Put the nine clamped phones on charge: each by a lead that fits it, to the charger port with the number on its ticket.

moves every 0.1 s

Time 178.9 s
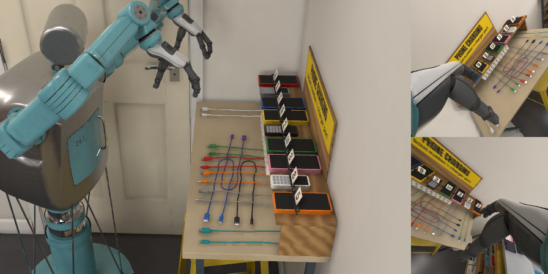C534 R478668549500600500595500470096t515488623i521606624m504606625e417645498 L485686646500600500405500530096t515512623i521394624m504394625e442684705

hold
R500498500 L500498500
R499492500e501496501 L499492500e502496499
R498485501e500490501 L499485500e502490498
R498479501e499484502 L498480501e502484498
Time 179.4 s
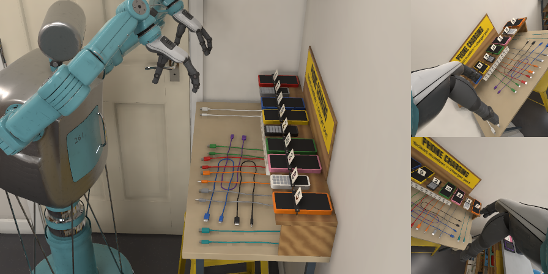C534 R478663549500600500595500470096t515488623i521606624m504606625e417643498 L485681646500600500405500530096t515512623i521394624m504394625e443682705

R499475501e498480504 L498475501500500499500e503481497
R500471500e497478505 L500471500e505479494
R500473500e496478505 L501472500e504478495
R500478499500500499500e497480503 L500478499e501480497
R500481500e497482502 L500481500e500481498
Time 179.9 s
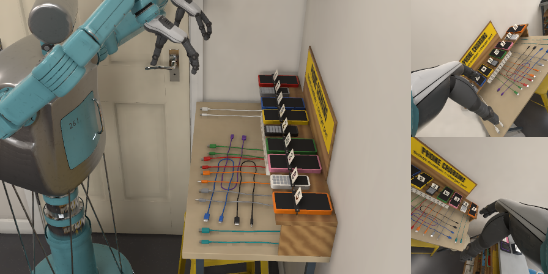C534 R477650549501600500595499470096t515488623i521606624m504606625e415632501 L484668646501600500405501530096t515512623i521394624m504394625e445671703

R500481500e498483502 L500482500e500483498
R501481500e498482503 L500481500e501482498
R501481500e498481503 L501480500e501482497
R500480500e498481503 L501479500e502481497
R500481500e498481503 L500481500e501482497
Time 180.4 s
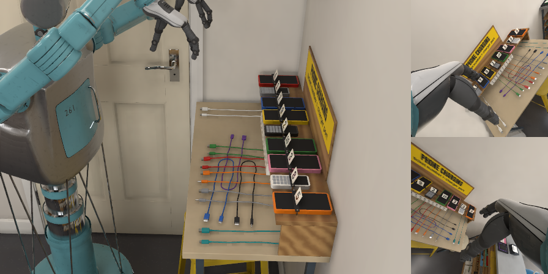C534 R477639549501600500595499470096t515488623i521606624m504606625e414622502 L485657646501600500405501530096t515512623i521394624m504394625e445662701

R501482499e498482502 L500482500e501483498
R501482499e499482503 L501482500500500501500e502483497
R501482500500500501500e499483503 L501482499e502484496
R501486500e500484501 L501487499e500487498
R501493500e500490498 L501493500e500492500
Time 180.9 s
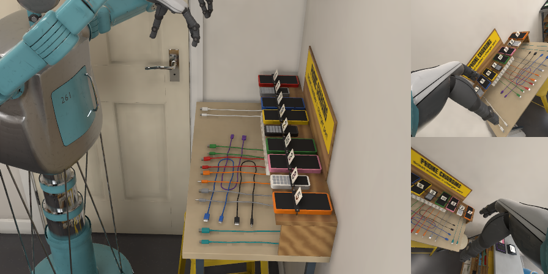C534 R478630549500600500595500470096t515488623i521606624m504606625e413613503 L485649646500600500405500530096t515512623i521394624m504394625e446654700

Le500499500
hold
hold
hold
hold
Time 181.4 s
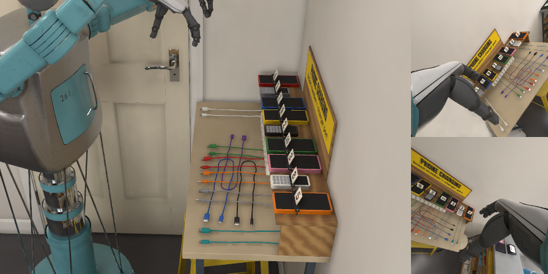C534 R478631549500600500595500470096t515488623i521606624m504606625e414612503 L485649646500600500405500530096t515512623i521394624m504394625e446653700

B501499499
B505495494
B512487485
B520477475
B527469467
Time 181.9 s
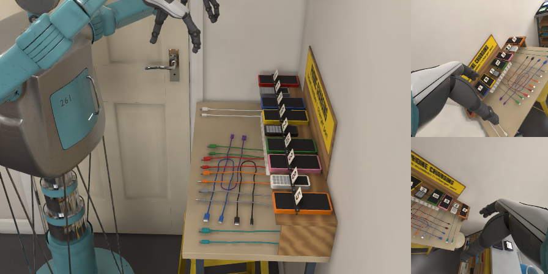C534 R479630534500600499594500465096t515488623i521606624m504606625e413612494 L492649631500600499407500536096t515512623i521394624m504394625e453653690

B532463460
B536457454
B539454450
B541452449
B540453449
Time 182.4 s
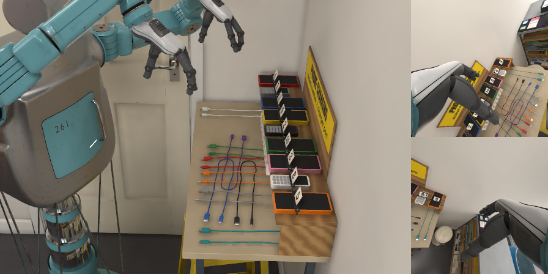C534 R479631482500600500585500448096t515488623i521606624m504606625e406612458 L509649575500600500415500552096t515512623i521394624m504394625e481653643

B538455451
B535459455
R499499502 B531464461
B525471468
B518479477
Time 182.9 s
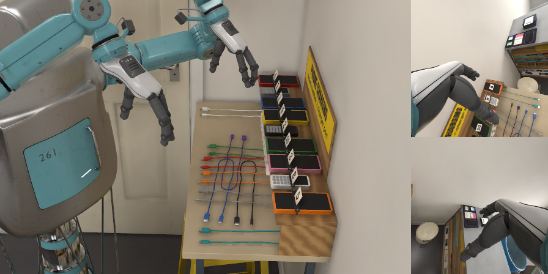C534 R470631441500600500576500435096t515488623i521606624m504606625e394612426 L514649528500600500424500565096t515512623i521394624m504394625e498653596

B510488486
hold
hold
hold
hold
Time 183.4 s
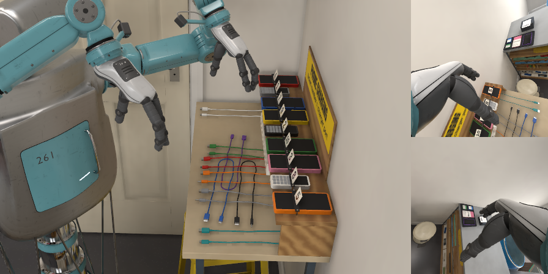C534 R469630439500600500575500434096t515488623i521606624m504606625e391612423 L514649525500600500425500566096t515512623i521394624m504394625e500653590

hold
hold
hold
hold
Lm500503500
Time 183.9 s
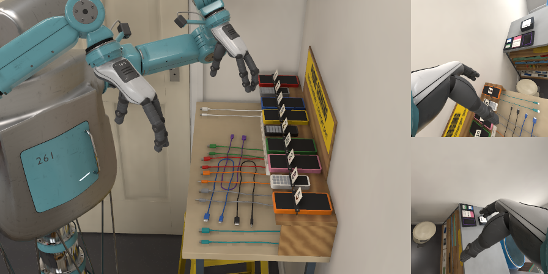C534 R469631438500600500575500434096t515488623i521606624m504606625e391612422 L514649524500600500425500566096t515512623i521394624m504394625e500653590

Li498500500m500520498
Li496500500m500547483
Li495500500m502556459
Lm502541454
Li498500500m502517466
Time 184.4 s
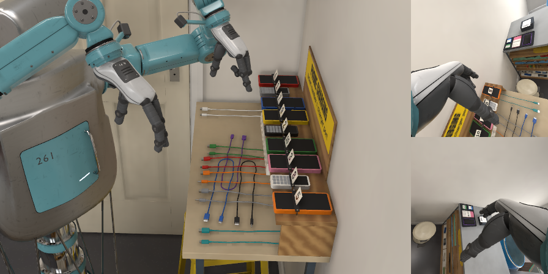C534 R469631438500600500575500434096t515488623i521606624m504606625e391612422 L514649524500600500425500566073t515512623i516395624m506453590e500653590

hold
Lm500501495
hold
hold
L500502499500501500500
L500505497501503501500
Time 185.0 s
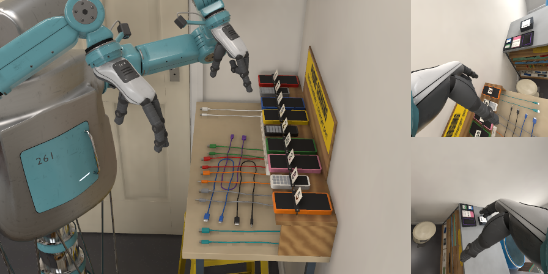C534 R469631438500600500575500434096t515488623i521606624m504606625e391612422 L514649524500600500426500567072t515512623i516395624m506457574e500653590

L500508495501504501500e502506495
L500510492501506501500e503510494
L500513491501507501500e503511493
L499516490501508502500e502514496
L499520489500510503500e502518494
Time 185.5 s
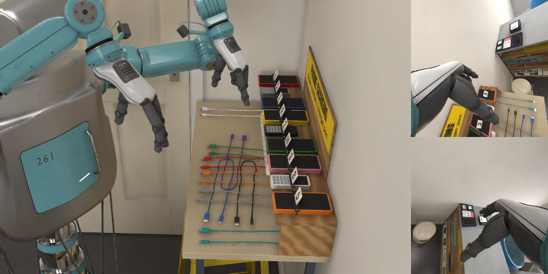C534 R469630438500600500575500434096t515488623i521606624m504606625e391612422 L514656519497600502435497576072t515512623i516395624m506457574e501658587

L499522489500511503500e501519495
L499525489500511504500e500521495
L498527489499512504500e499524494
L498530490499512504500e497528496
L497533491498512505500e495530497
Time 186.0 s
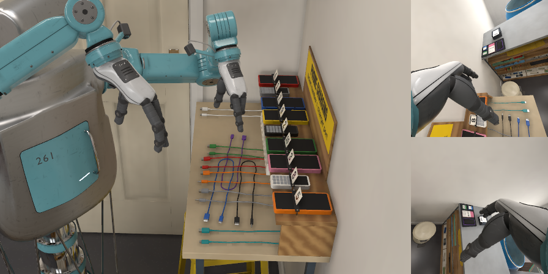C534 R469631438500600500575500434096t515488623i521606624m504606625e391612422 L513670514490600502453494588072t515512623i516395624m506457574e501671585

L497535493498511505500e493531499
L497536495497510505500e490533501
L497537498496509505500e487534503
L497539501496508505500e484534506
L496540504496507505500e481533508
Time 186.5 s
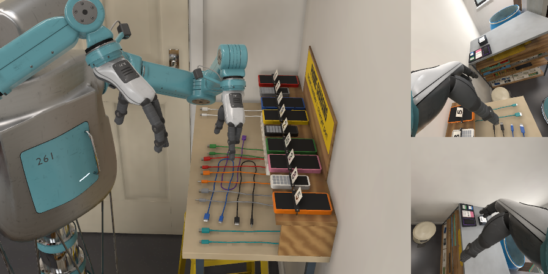C534 R469631438500600500575500434096t515488623i521606624m504606625e391612422 L511690512481598498469496595072t515512623i516395624m506457574e495688586

L496539507496506505500e478531510
L496539511496504504500e475528513
L496539514496502504500e473526515
L496538517497501504500e472523516
L496536520498500503500
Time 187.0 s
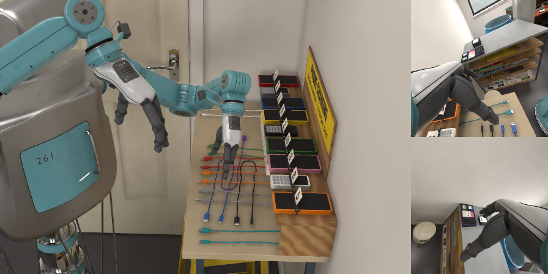C534 R469631438500600500575500434096t515488623i521606624m504606625e391612422 L508711519473596491475502597072t515512623i516395624m506457574e481703592

L495534522499499502500
L495532523499499501500
L495530524500498501500
L495527525e474505518
L495523524501498500500e476502518
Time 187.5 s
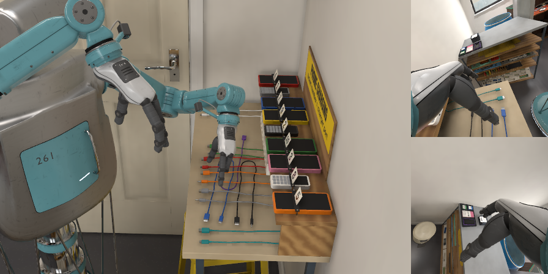C534 R469631438500600500575500434096t515488623i521606624m504606625e391612422 L506727532471595489472502596072t515512623i516395624m506457574e466710601

L495520522501498500500e479501515
L495517520502498500500e481501512
L496513517502498500500e485500510
L497510514e488499508
L498507510501499499500
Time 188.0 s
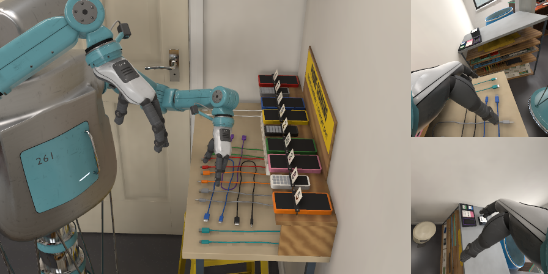C534 R469631438500600500575500434096t515488623i521606624m504606625e391612422 L503734541472595490469501595072t515512623i516395624m506457574e456710607

L499504505
hold
L500500500
hold
hold
B497504500
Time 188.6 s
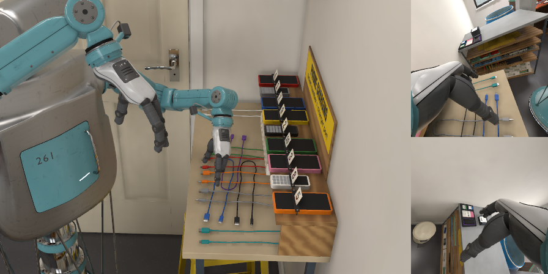C534 R469631438500600500575500434096t515488623i521606624m504606625e391612422 L503735542473596491468500595072t515512623i516395624m506457574e455710608

B489513500
B479525500
B474532500
B474531500
B481522499
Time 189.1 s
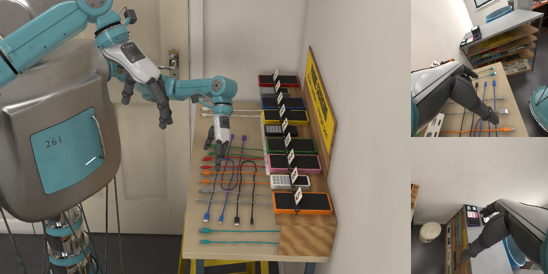C534 R469630458500600499575500434096t515488623i521606624m504606625e392612439 L504735561473596490468501595072t515512623i516395624m506457574e455710625

B492510499
hold
hold
hold
L500500502
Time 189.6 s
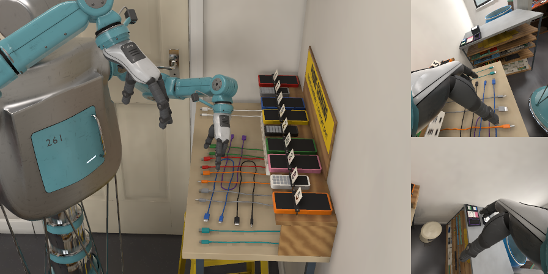C534 R469631458500600500575500434096t515488623i521606624m504606625e392612442 L504735561473596491468500595072t515512623i516395624m506457574e456710628

hold
hold
hold
hold
hold
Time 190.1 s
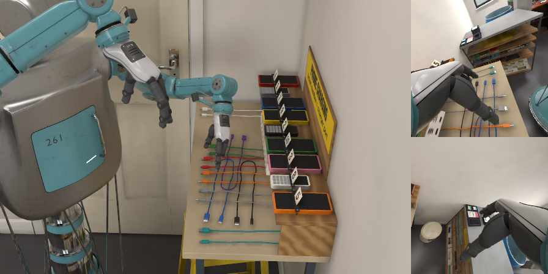C534 R469631458500600500575500434096t515488623i521606624m504606625e392612442 L504735562473596491468500595072t515512623i516395624m506457574e456710628

R502512503506501500500 L503503512500495500500t500495501i499505501
R505525507514502501500 L507507525500490500500t500489501i499511501
R508538511521503502500 L511511539500484501500t500488501i500511501
R509547514526503502500 L514514548499481501500t500489499i500512496
R510555515530503502500 L515515554499478501500t500490494i500513488
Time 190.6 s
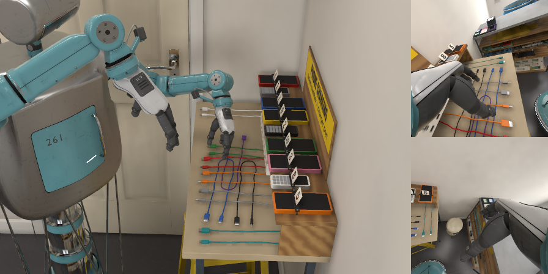C534 R473648465498594533572524435096t515488623i521606624m504606625e394622436 L509740579475595483446501584050t515498624i515411623m506457574e446711630

R511559516532504502500 L516516556500477501500t500488487i501514483
R511561517533504502500 L516516557500476501500t500488484i501511486
R511561518533504502500 L517516558500476500500t500490487i501510493
R511562518532505502500 L519517558501477500500t501488493i501510498
R511562518532505502500 L521518557500477501500t501490497i501512500
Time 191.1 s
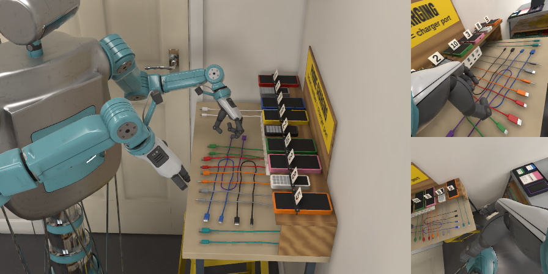C534 R478679476498559580565561456096t515488623i521606624m504606625e395652426 L518749610483595473416500554022t516480607i517430607m506457574e437711632

R511563519533504503500 L523518555500477500500t502489499i501505500
R511563520533504502500 L524518554500477500500t501492500i500505500
R510563520532504502500 L524517554500477500500
R510562520531505502500 L523517554500478500500t500499500i500501500
R509556519528504502500 L522516549500480500500t500501499i501506498m500500499
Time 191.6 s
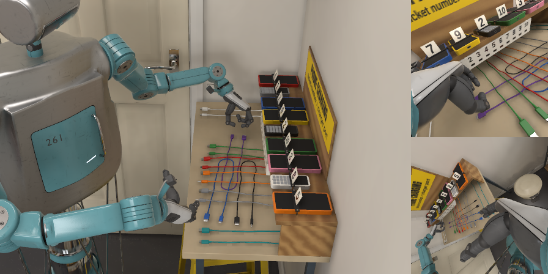C534 R483707486502510599560579491096t515488623i521606624m504606625e394687432 L528757636493594466402500519009t517470607i518435608m506457574e443710632

R507548517524504502500 L520514542501482500500t500502500i500502500m500499500
R505537513518503501500 L515510532501486500500t500500499i500502499
R504526509513502501500 L510507522501490499500t501491497i501507497m500500498
R502513505507501500500 L506503511501495499500t500498500i500499500m500500501
L503501504t500498500i500502500m501500500
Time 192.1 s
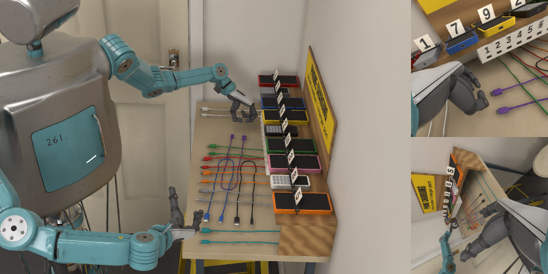C534 R486723493507479598558580513096t515488623i521606624m504606625e396702445 L535762651501594465400500497003t518467605i519441606m506457573e450708632

Lt500503502i499496502m500500502
hold
hold
hold
hold
L500505493502497501500
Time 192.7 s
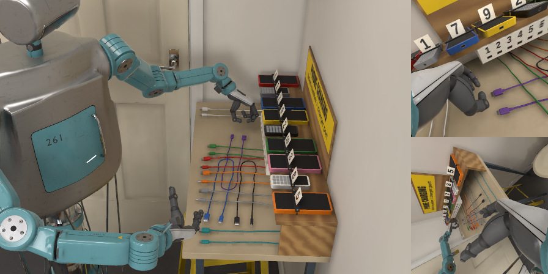C534 R486723493507479598558580513096t515488623i521606624m504606625e396702445 L535762651501594466400500497007t518469606i518437608m506457575e451708632

L500510485504494501500
L499513478506491501500
L500514475507490500500
L500517476507491500500
L500519479505492500500
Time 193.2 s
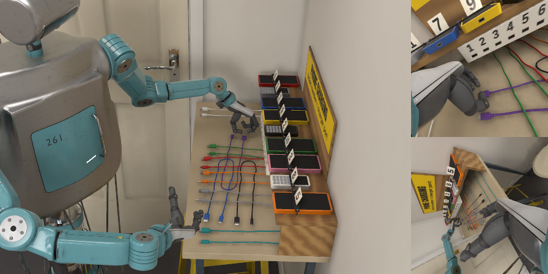C534 R486723493507479598558580513096t515488623i521606624m504606625e396702445 L535769641504597477402500482007t518469606i518437608m506457575e442715627

L500518486503495500500
L500517494
L500511499
L500504500500499500500
hold
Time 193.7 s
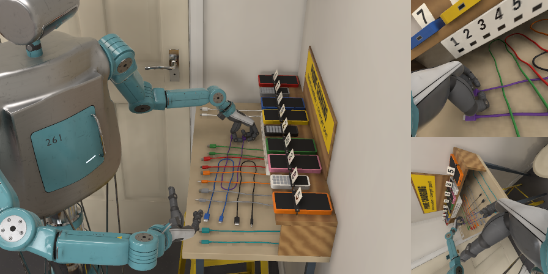C534 R486723492507479598558580513096t515488623i521606624m504606625e396702445 L536775637505598480403501477007t518469606i518437607m506457575e442718623

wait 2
L499503500t500498500i500501500
L499502500t500493498i501506498m500500497
Lt501488495i502511495
Lt501488495i502511494m500500497
Lt501493497i501507497m500500497
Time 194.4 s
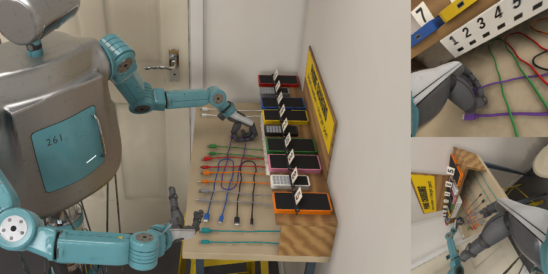C534 R486723493507479598558580513096t515488623i521606624m504606625e396702445 L536775637505598480403500477000t518461603i519445604m506457572e441718623

Lt500500501i500501501m500500497
Lt499503502i499498502m500500497
Lt500500501i500501501m500500497
Lt501495499i501504499m500500497
Lm500500497
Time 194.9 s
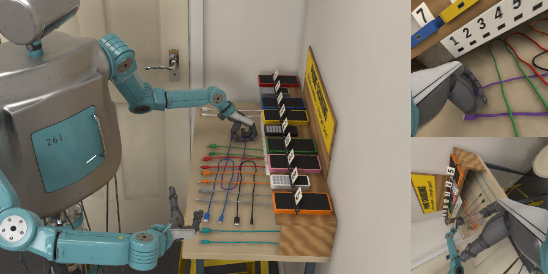C534 R486723493507479598558580513096t515488623i521606624m504606625e396702445 L536775637505598480403500477000t518461604i519445606m506457567e441718623

Lt501494498i501505498m500500497
Lt500495498
Lt500495498i500506498m500499498
hold
L500499500i501506498m500499499
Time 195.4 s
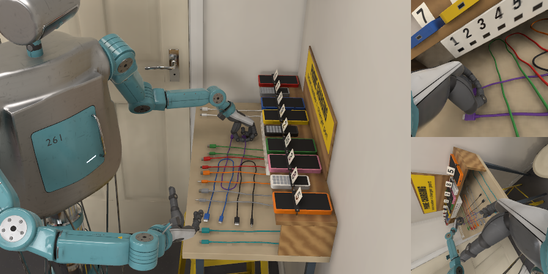C534 R486723493507479598558580513096t515488623i521606624m504606625e396702445 L536775637505598480403500477000t518460605i519446607m506456563e441718623

L496492500t500494497m500499499
L490485501500499500500i501506497
R500500500 L478485502500495500500t501494497
L466490503500491500500t500497499i500503499m500500501
L460496504500489500500t500498499i500502499m500501503
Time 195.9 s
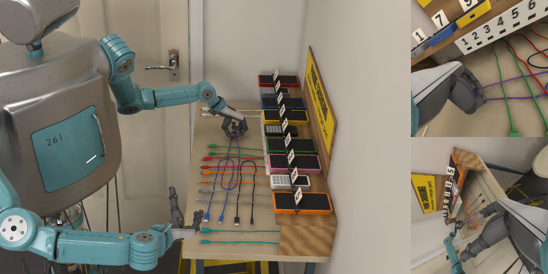C534 R486723493507479598558580513096t515488623i521606624m504606625e396702445 L525769638507598481405500468000t518460605i519446607m506455563e431719623

L459499505500488500500m500501504
L458501504500487500500
L458502504499487500500
L461505506499488501500m500500502
L466508507500490501500e474502481
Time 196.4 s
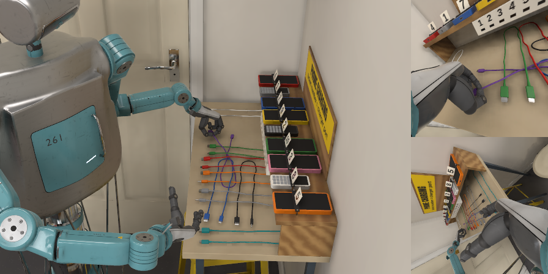C534 R486723493507479598558580513096t515488623i521606624m504606625e396702445 L503770641511598482415500448000t518461605i519446607m506456567e410721613

L476512509e483501487
L487513509500498500500e492499496
L495509506
hold
hold
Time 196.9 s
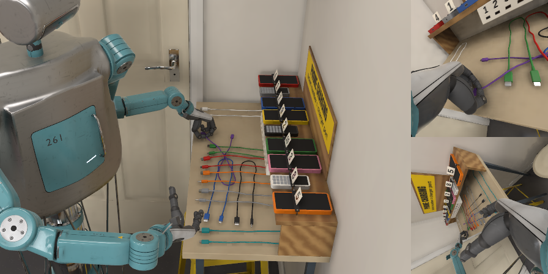C534 R486723493507480598558580513096t515488623i521606624m504606625e396702445 L498775643512598483417500445000t518461605i519446607m506456568e406721610

L500500500t501496499i501504498
Lm500500499
Lt501497499i501503498m500500499
Lt500502500i500498499m500500502
Lt500507501i499493500m500500506
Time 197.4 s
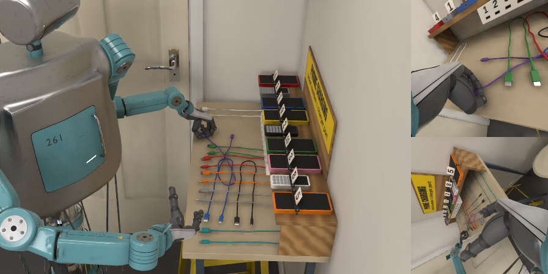C534 R486723493507479598558580513096t515488623i521606624m504606625e396702445 L498775643511598483417500445000t518461606i519445607m506456568e406721610

Lt500509501i499492501m500500506
Li499493501m500500502
Lt500505501m500500502
hold
Lt499502500
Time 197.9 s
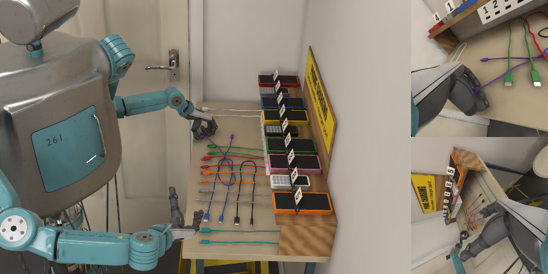C534 R486723493507479598558580513096t515488623i521606624m504606625e396702445 L498774643512598483417500445008t518469607i518437608m506456574e406721610

L500497500t499502500
L500490500
L500483500t500499500
L500479500
L500479500
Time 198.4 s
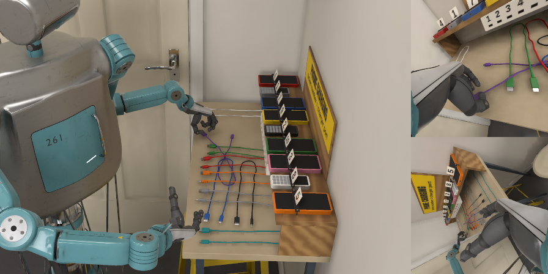C534 R486723493507479598558580513096t515488623i521606624m504606625e396702445 L498767643511598483417500445008t517470607i518437608m506456574e405720612

L500483500
L500490500
L500496500
hold
hold
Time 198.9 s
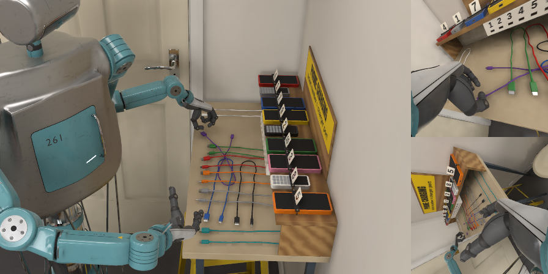C534 R486723493507479598558580513096t515488623i521606624m504606625e396702445 L498763643511598483417500445008t517469606i518437608m506456574e404719613

L505494491500503500500
L511488481501506500500t500498499i500502499
L516482472502510501500t500499500i500501500
L520478466502512501500t500498499i500503499
L522476460502514501500t501496498i501505498m500500497
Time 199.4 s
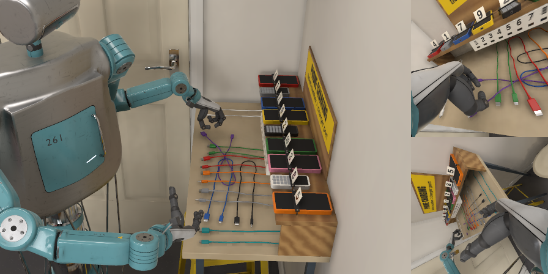C534 R486723493507479598558580513096t515488623i521606624m504606625e396702445 L505755631508598484409500458005t517468606i518438607m506456574e408719615

L523475458502514501500t500500501i500500501m500500501
L522476462502513501500t500501501m500500501
L519479468502511501500i499497501
L514484476501509501500
L509489483500506500500
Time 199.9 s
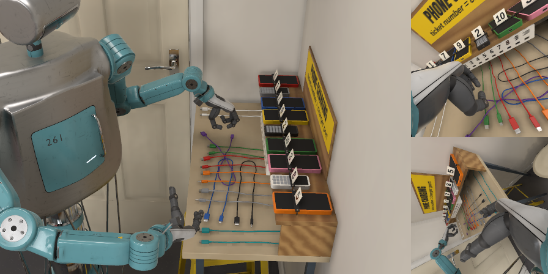C534 R486723493507479598558580513096t515488623i521606624m504606625e396702445 L515744614503599486403500478006t517468606i518438608m507456574e421720620

L505494491500503500500
hold
hold
L500500500
hold
B497503500
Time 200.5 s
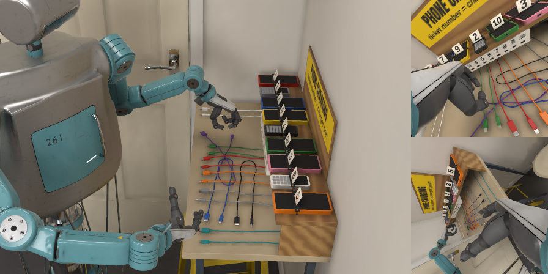C534 R486723493507479598558580513096t515488623i521606624m504606625e396702445 L516743612503599486402500479006t517468606i518438608m507456574e423720621

B490510499
B483516499
B482517499
B489510499
hold
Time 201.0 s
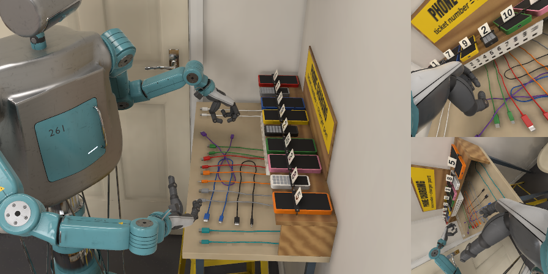C534 R485723503507480598558580512096t515488623i521606624m504606625e395702455 L515744622503599486402500479006t517468606i518438608m507456574e422720630

hold
hold
L500501502
hold
hold
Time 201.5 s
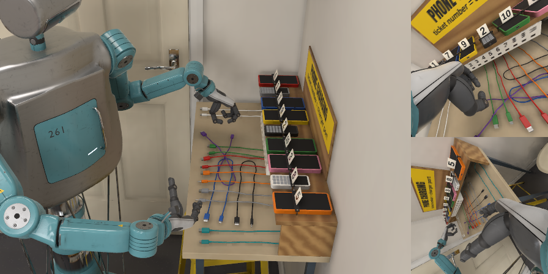C534 R485723502507480598558580513096t515488623i521606624m504606625e395702455 L515744621503599486402500479006t517468606i518438608m507456574e422720630

hold
hold
hold
hold
L501503510501504500500
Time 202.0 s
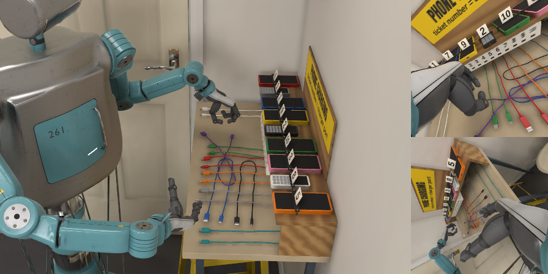C534 R485723501507479598558580513096t515488623i521606624m504606625e395702455 L515744621503599486402500480006t517468606i518438608m507456574e422720630

L503506523501507500500
L506510535502511500500
L508514541503513500500
L513519544503514500500
L517524543502514500500
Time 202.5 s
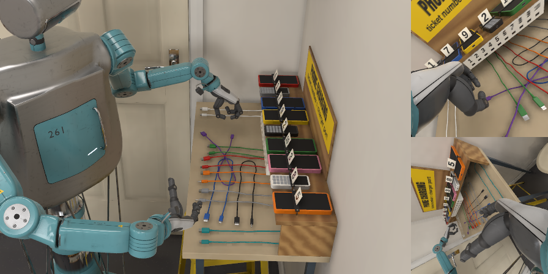C534 R485723501507479598558580513096t515488623i521606624m504606625e395702455 L520751641500600490400500502006t517468606i518438608m507456574e424712639

L518525537502512499500
L516523530502509499500
L513518522502507500500
L509512516502505500500
L505506509
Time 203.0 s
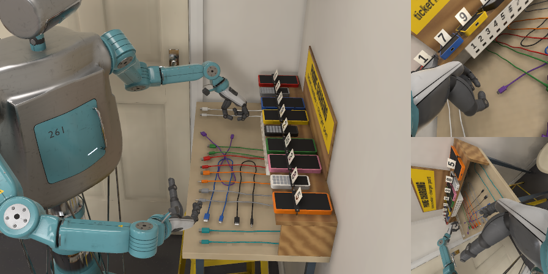C534 R485723501507480598558580513096t515488623i521606624m504606625e395702455 L526761654499600493401500516006t517468606i518438608m507456574e435708644

hold
hold
hold
hold
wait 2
L498505492
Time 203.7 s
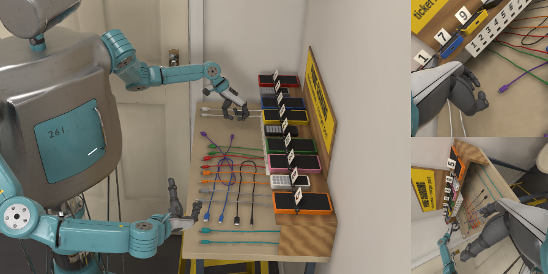C534 R485723501507479598558580513096t515488623i521606624m504606625e395702455 L527761655499600493401500516006t517468606i518438608m507456574e436708644

L497510485
L496513479
L495515476
L495517476
L495518478
